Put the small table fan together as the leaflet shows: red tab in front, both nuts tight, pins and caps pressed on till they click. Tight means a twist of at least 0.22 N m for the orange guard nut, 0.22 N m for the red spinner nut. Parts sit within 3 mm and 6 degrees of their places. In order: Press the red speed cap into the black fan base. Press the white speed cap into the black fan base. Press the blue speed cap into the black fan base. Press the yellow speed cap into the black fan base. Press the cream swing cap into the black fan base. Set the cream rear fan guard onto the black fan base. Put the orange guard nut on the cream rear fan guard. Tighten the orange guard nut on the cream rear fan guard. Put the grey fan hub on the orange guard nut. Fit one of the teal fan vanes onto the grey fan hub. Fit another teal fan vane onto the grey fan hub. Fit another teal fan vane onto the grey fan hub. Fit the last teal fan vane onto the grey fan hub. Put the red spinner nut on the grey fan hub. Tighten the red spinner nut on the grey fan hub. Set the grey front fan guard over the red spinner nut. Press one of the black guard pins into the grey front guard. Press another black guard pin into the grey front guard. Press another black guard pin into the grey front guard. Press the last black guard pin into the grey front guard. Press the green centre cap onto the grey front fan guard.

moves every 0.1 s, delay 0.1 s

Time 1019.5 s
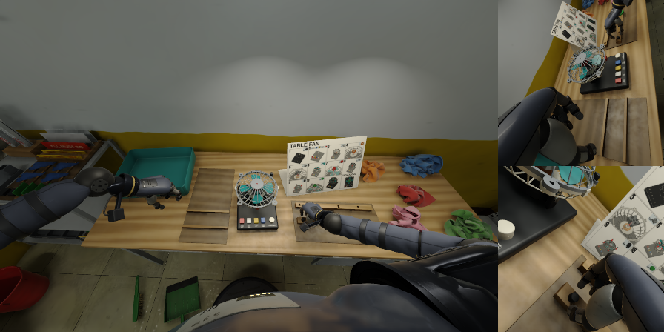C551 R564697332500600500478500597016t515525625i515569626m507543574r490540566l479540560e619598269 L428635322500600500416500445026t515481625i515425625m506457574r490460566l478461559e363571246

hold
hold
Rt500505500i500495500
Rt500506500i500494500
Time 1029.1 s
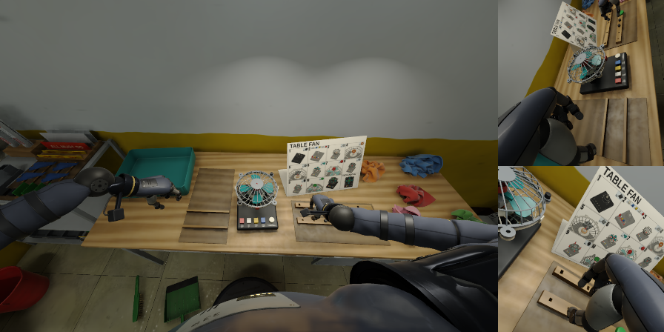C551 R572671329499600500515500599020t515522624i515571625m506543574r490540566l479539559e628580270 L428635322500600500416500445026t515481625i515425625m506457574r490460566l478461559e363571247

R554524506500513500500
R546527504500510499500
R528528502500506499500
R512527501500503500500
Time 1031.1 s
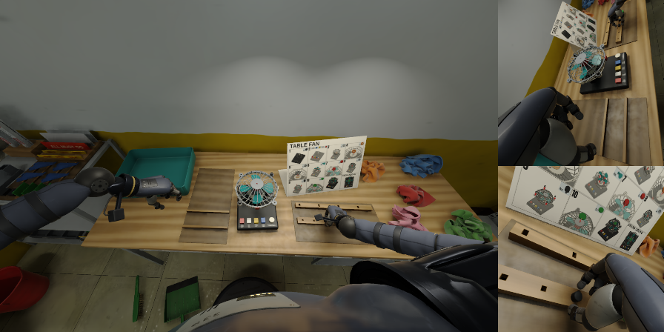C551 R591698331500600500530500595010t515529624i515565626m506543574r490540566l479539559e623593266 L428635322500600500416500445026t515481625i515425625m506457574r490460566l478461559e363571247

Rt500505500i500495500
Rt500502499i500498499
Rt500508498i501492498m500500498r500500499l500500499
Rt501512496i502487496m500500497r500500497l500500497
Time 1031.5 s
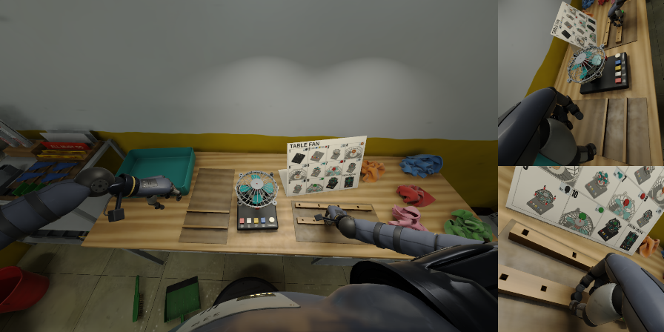C551 R591698331500600500530500595005t515532624i515561625m506543574r490540566l479539559e623593266 L428635322500600500416500445026t515481625i515425625m506457574r490460566l478461559e363571247

Rt501513496i502487496m500500497
Rt501513496i502487495m500500497r500500497
Rm500500497r500500497l501501498
Rm500500497l501501498
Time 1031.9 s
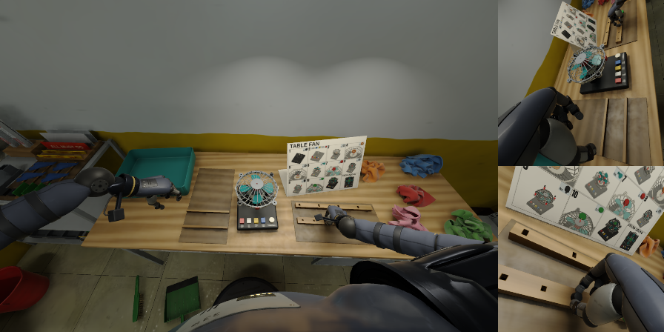C551 R591698331500600500530500595003t515534624i516559625m506543571r490540562l479539556e623593266 L428635322500600500416500445026t515481625i515425625m506457574r490460566l478461559e363571246

Rm500500497r500500497l501501498
Rm500500497r500500497l500500498
R500497499
R500493499t502514496i502488496m500500497r499501497l500500498
R500488500
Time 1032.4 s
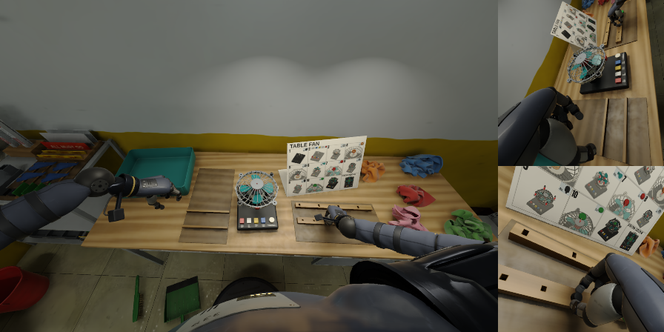C551 R591697331500600500530500595003t515533624i516559625m506544567r491540558l479540553e624592266 L428635322500600500416500445026t515481625i515425625m506457574r490460566l478461559e363571246

R500486500
R500484500m500501498r500501499l500501499
R500483500
R500485500
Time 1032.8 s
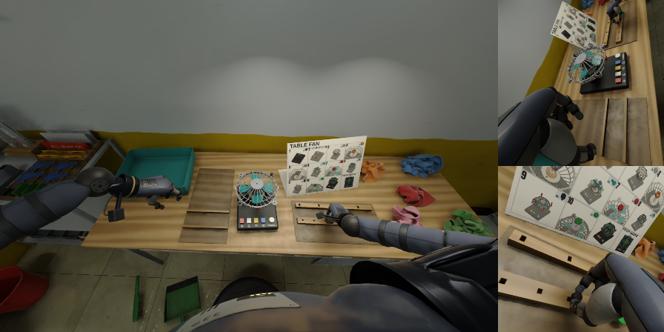C551 R591692331500600500530500595002t515534624i516559625m507544564r490541557l479541552e625588267 L428635322500600500416500445026t515481625i515425625m506457574r490460566l478461559e363571247

R500489500t501513496r500502499l500501499
R500494500
hold
hold
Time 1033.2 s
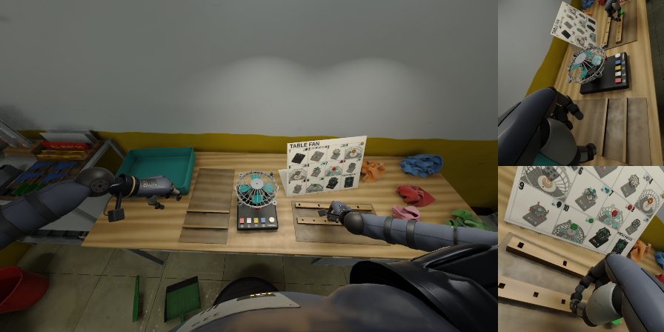C551 R591687331500600500530500595003t515534624i516559625m507545563r490543556l478542551e627584267 L428635322500600500416500445026t515481625i515425625m506457574r490460566l478461559e363571247

hold
R495485502
R486471507
R470468515
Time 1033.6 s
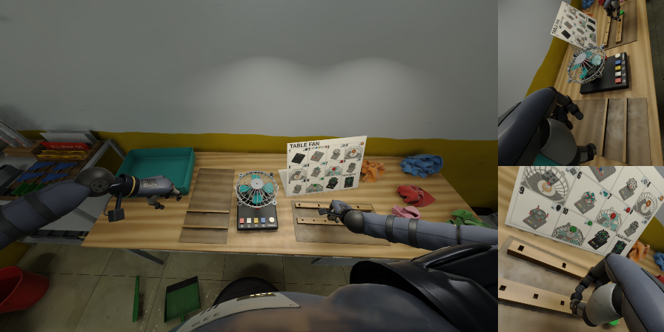C551 R590683332500600500530500595003t515534624i516559625m507545563r490543556l478542551e627583267 L428635322500600500416500445026t515481625i515425625m506457574r490460566l478461559e363571247

R456473522500499500500e491516513
R449475525e485526516
R448475526500499500500
R448476526500499500500
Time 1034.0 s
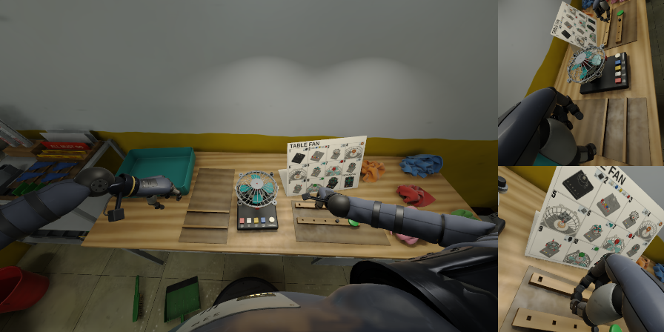C551 R571671341500600500529500596003t515534624i516559625m507545563r490543556l478542551e625587272 L428635322500600500416500445026t515481625i515425625m506457574r490460566l478461559e363571247

R448477526500499500500
R447479525500499500500
R446481526500499500500e461528531
R446484527500499500500
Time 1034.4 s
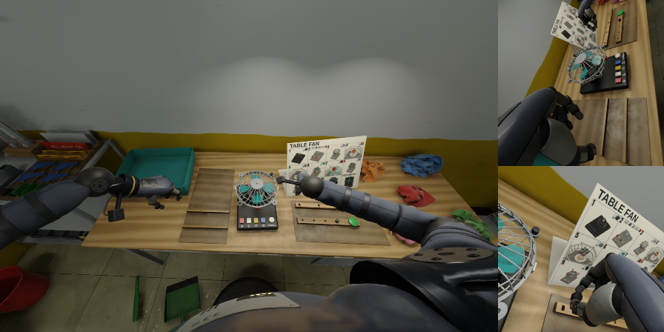C551 R549662352500600500528500596003t515534624i516559625m507545563r490543556l478542551e612601282 L428635322500600500416500445026t515481625i515425625m506457574r490460566l478461559e363571247

R445486527
R445490527500499500500
R444493527
R444495527501499501500e447506529
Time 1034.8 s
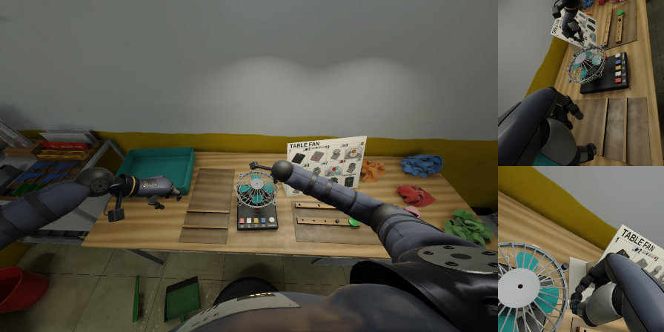C551 R526657364500600499526500596003t515534624i516559625m507545563r490543556l478542551e591611296 L428635322500600500416500445026t515481625i515425625m506457574r490460566l478461559e363571246

R444497527501499501500
R445498527
R445501527500499500500
R451507524t502513496
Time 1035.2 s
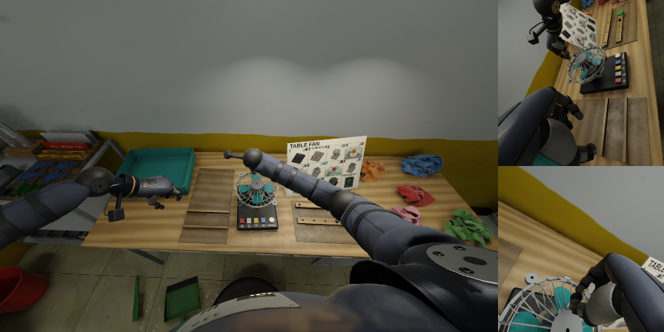C551 R501656375500600499525501597003t515534624i516559625m507545563r490543556l478542551e568612307 L428635322500600500416500445026t515481625i515425625m506457574r490460566l478461559e363571246

R460515519501499500500
R476523511
R491525505
R500517501
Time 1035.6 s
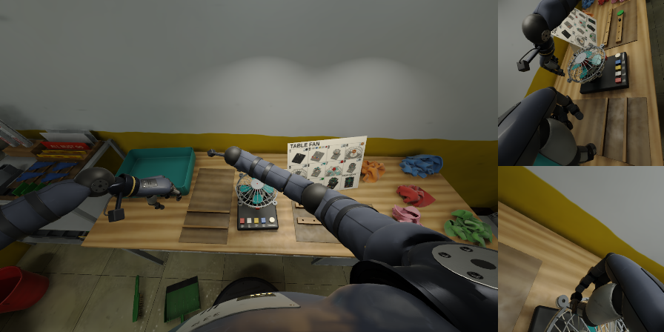C551 R487663382501600499524500597003t515534624i516559625m507545563r490543556l478542551e549610311 L428635322500600500416500445026t515481625i515425625m506457574r490460566l478461559e364571246

R502506500
hold
hold
R501507501499500501500
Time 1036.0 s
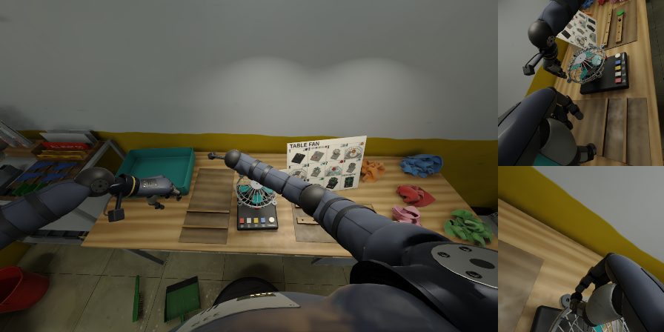C551 R487666382500600500524500597003t515534624i516559625m507545563r490543556l478542551e547611311 L428635322500600500416500445026t515481625i515425625m506457574r490460566l478461559e363571247

R503512501e501499501
R503511500e501500501
R502506501
R500505500499500500500
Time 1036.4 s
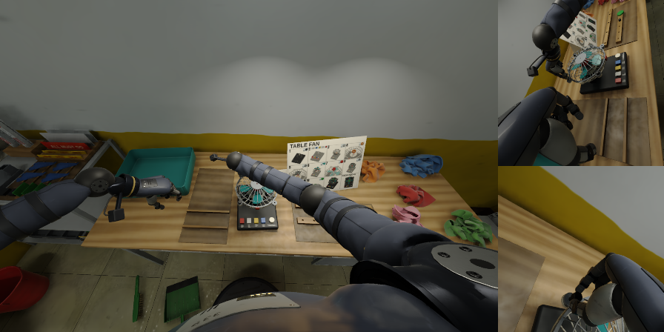C551 R488669383499600499524501597003t515534624i516559625m507545563r490543556l478542551e547611311 L428635322500600500416500445026t515481625i515425625m506457574r490460566l478461559e363571246

R499504500
R500503500
hold
hold
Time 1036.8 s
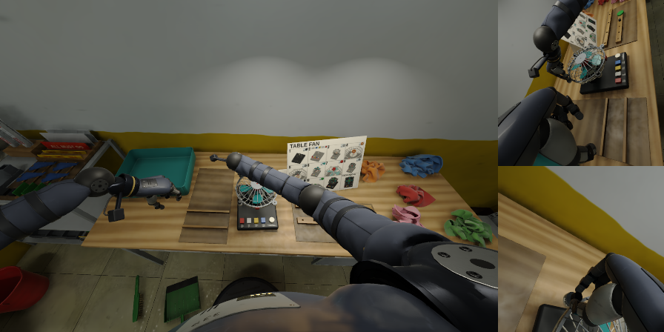C551 R488670383499600498524502597003t515534624i516559625m507545563r490543556l478542551e546611311 L428635322500600500416500445026t515481625i515425625m506457574r490460566l478461559e363571247

R501503500t503515495i503485494
R500504499t503518494i503482493
R500505499
R500506500t503518493
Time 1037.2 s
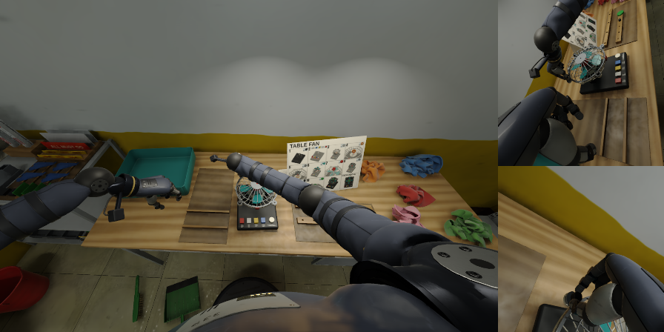C551 R487671383499600498524502597003t516534624i516559625m507545563r490543556l478542551e546611311 L428635322500600500416500445026t515481625i515425625m506457574r490460566l478461559e363571247

R500508500
R501510499
R501512499
R501513500
